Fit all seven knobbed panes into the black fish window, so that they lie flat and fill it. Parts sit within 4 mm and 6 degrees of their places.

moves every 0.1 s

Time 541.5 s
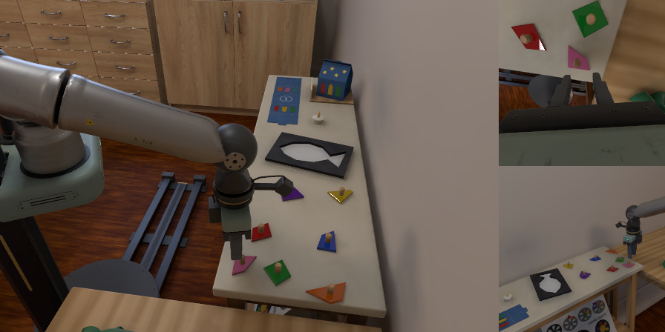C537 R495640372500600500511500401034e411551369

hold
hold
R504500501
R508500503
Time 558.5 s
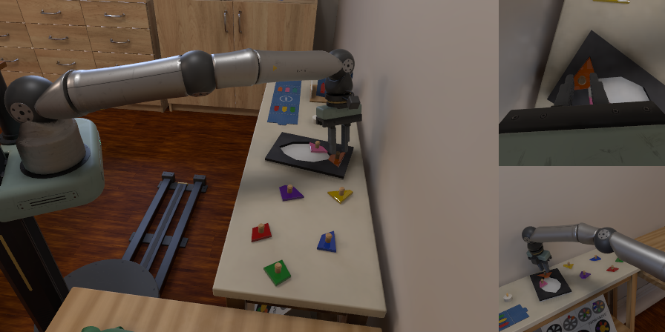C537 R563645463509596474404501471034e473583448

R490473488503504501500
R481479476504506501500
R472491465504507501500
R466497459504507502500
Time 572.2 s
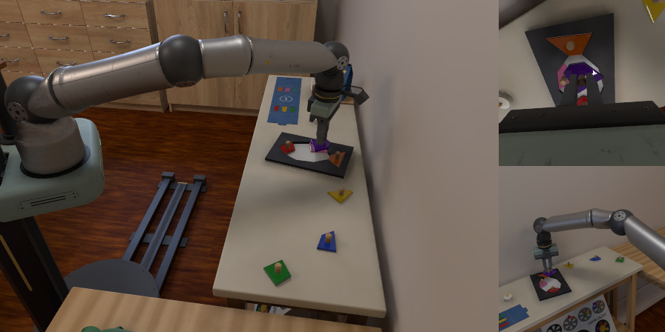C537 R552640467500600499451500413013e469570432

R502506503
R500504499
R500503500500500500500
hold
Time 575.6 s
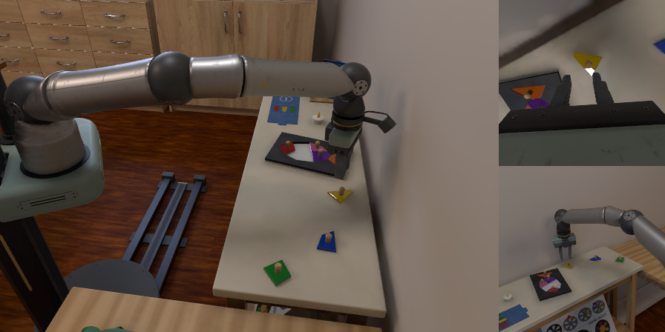C537 R559640430505600497452500412034e467573417

R502512491
R500507498
hold
R500500500
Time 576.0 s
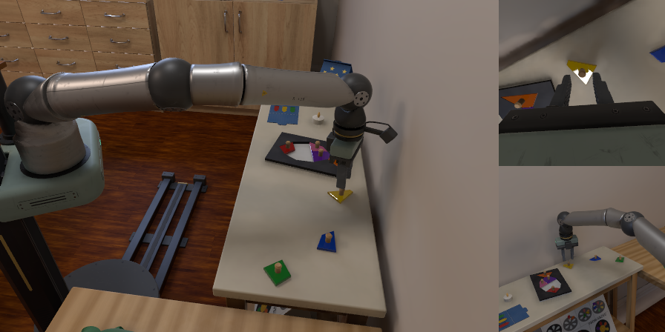C537 R559644428506600497453500412034e467575415

hold
R500501500
R500505500
R500510500
R500514499
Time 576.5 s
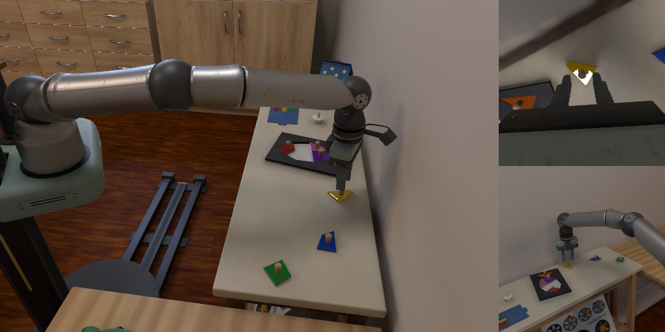C537 R559646428506600497452500412034e467576415

R501514499
R501513500
R500510500
hold
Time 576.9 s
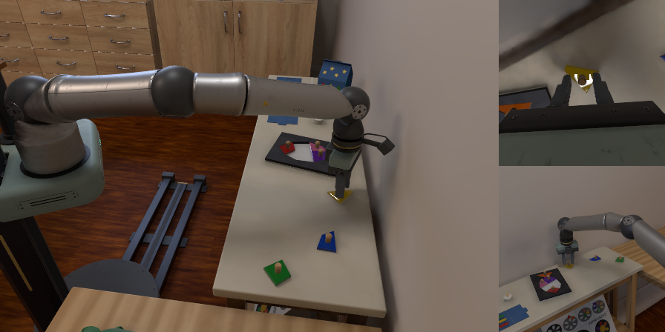C537 R559651427506600497452500412034e468579415

R500501500
hold
hold
R500500500500500500476
hold
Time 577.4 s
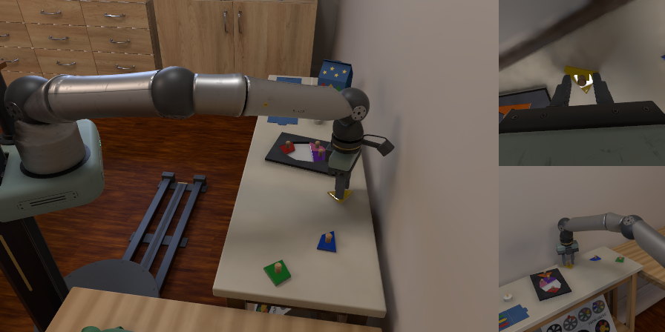C537 R559652427506600497452500412032e468579415

hold
R500500500500500500496
R500499500
R500495500
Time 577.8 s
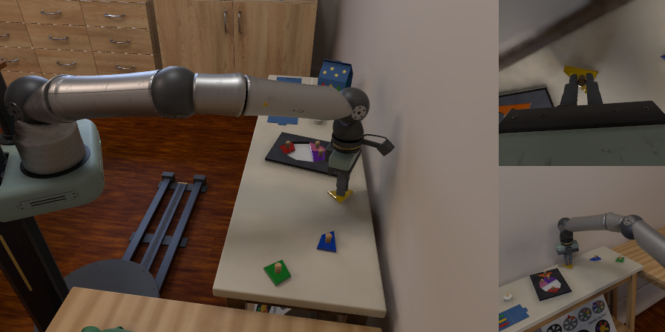C537 R559651427506600497452500412013e468579415

R500488500500499500500
R499479502500493500500
R497473507500488500500
R493475516500485500500
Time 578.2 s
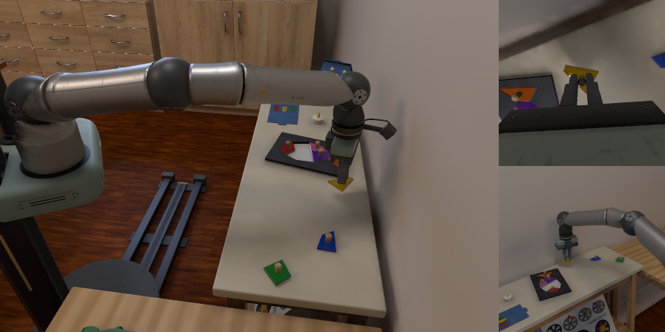C537 R559642430507600497464500407013e466574415

R489481525500484500500e494479500
R485489535500482500500
R481496543500479500500
R480500546500478501500
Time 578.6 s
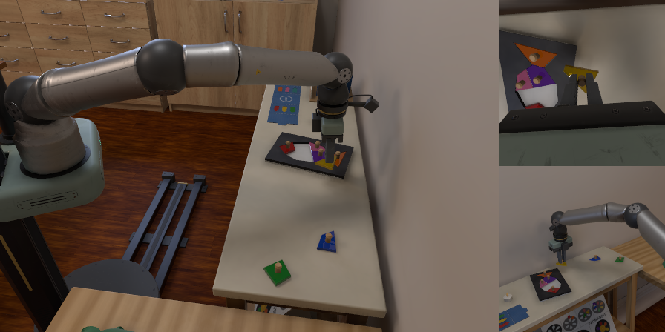C537 R551638446508600499493499400013e463566415

R480500545500478501500
R482501543501480500500
R483503538501482500500
R488505528500486500500
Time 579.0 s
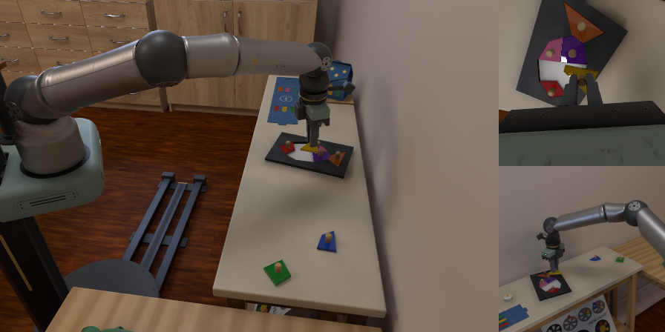C537 R544639464507600501522500402013e463563417

R493507517500490500500
R496507508
R499506502
R500505500
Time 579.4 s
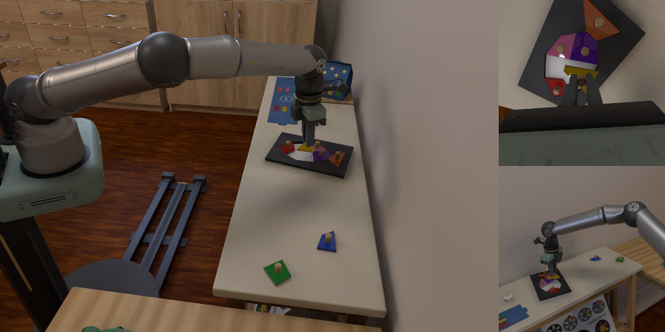C537 R542642467507600502528500404013e464564418

R500503500
R500502500
hold
R500500500
hold
R500501500
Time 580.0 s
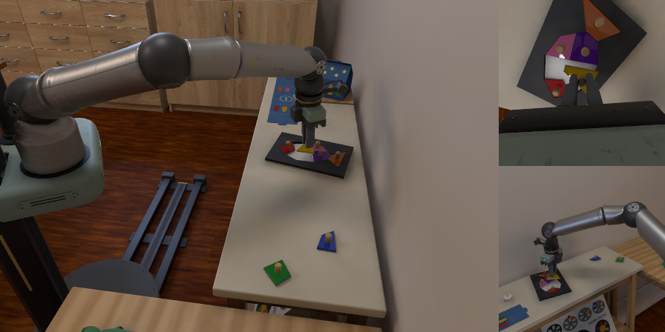C537 R542642467507600502528500404013e464564418

R500505500499499500500
R499510499
R499512500
R500512499
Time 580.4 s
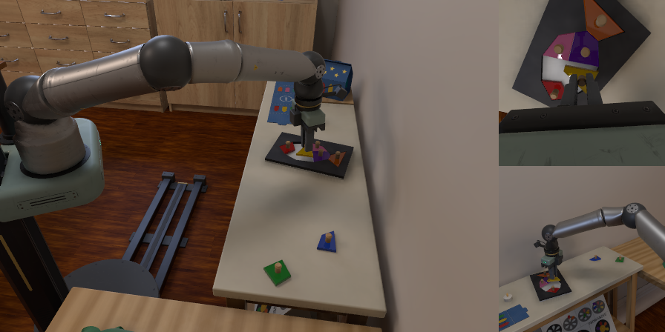C537 R542646467507600501529499404013e464566418

R501510500
R500507500
R500505499
R500504498
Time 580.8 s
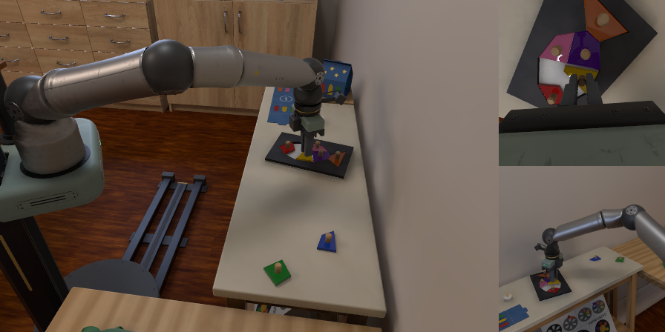C537 R542649466507600501529499404013e465567417

hold
R500501500500500500512
R500501500
hold
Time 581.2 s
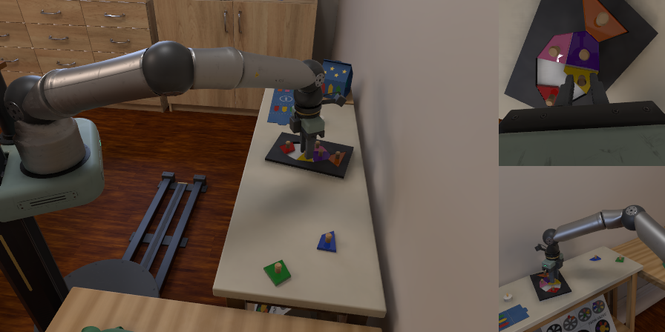C537 R542650466507600501529499404025e465568417

hold
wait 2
R500493500
R500485499500500500509
R500477495
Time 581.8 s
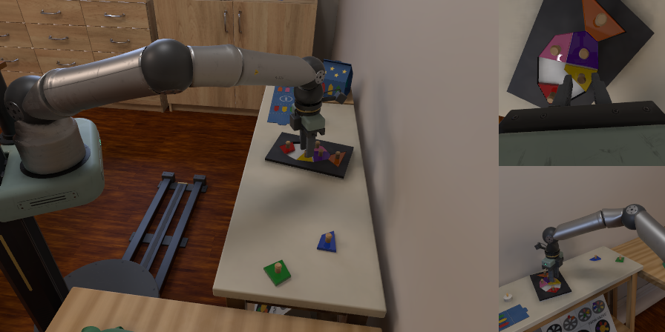C537 R542647466507600501529499404034e464566417

R501473489500500501500
R501479475
R501488463500500501500
R501494455500500501500
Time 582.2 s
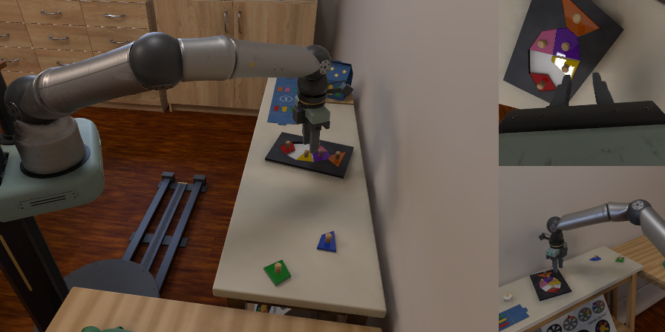C537 R542638455506600501529499404034e461563412

R502498452500500502500
R502500450
R502501450499500501500
R501500450499500501500
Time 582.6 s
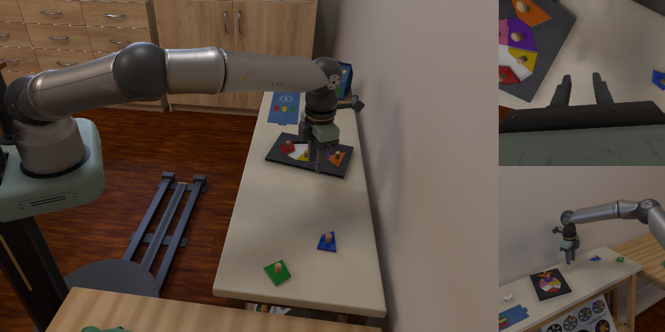C537 R543638434504600501529500404034e457564402

R502500450
R502500450500500502500
R501501450
R501501450499500501500
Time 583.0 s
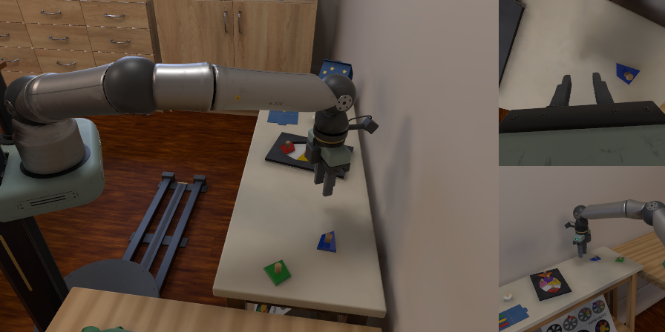C537 R544638412502600501529500404034e454567396

R502501451499500501500
R502506456
R501510461499501501500
R500512475
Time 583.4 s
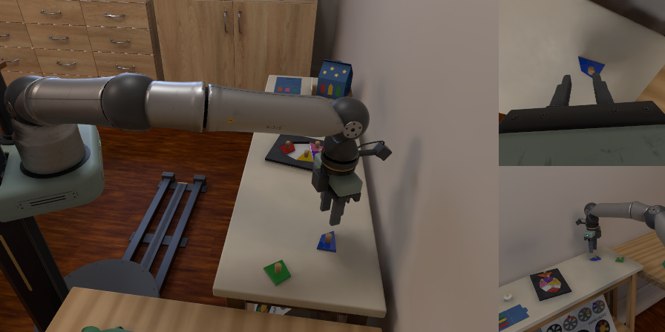C537 R544640392500600500528500404034e454573392

R501512490500500500500
R501508497
hold
hold
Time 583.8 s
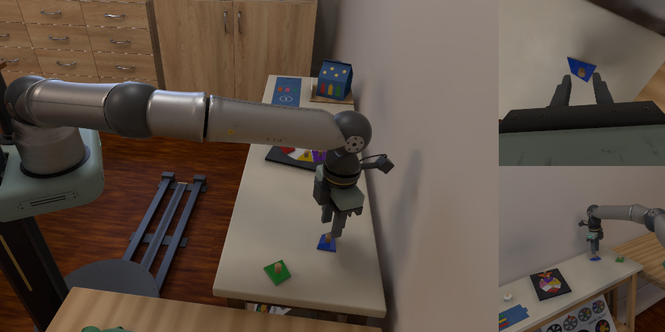C537 R545644389500600500529500404034e455576392

hold
hold
R500505500
R500511500
R499514500
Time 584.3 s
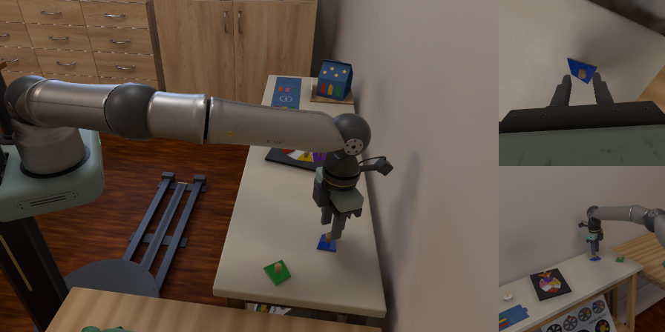C537 R545646389500600500529500404034e455577391

R499514499
R500512499
R500510500
R500505501
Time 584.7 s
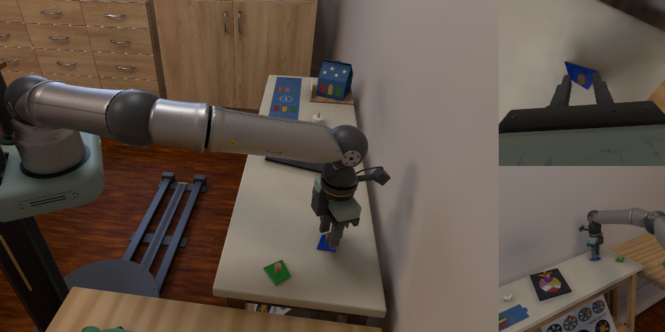C537 R544651389500600500528500404034e455579391

hold
hold
R500500500500500500476
hold
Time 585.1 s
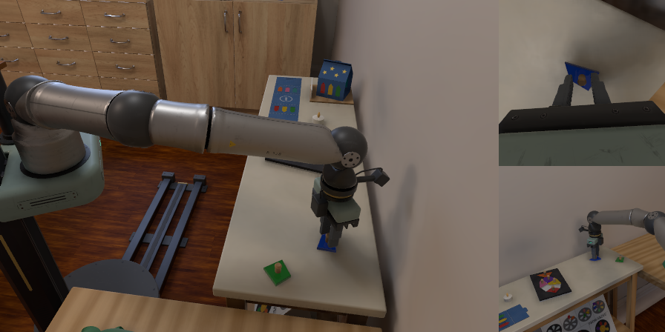C537 R545652389500600500528500404013e455579391

hold
hold
R500499500500500500496
R500494500
R500488501
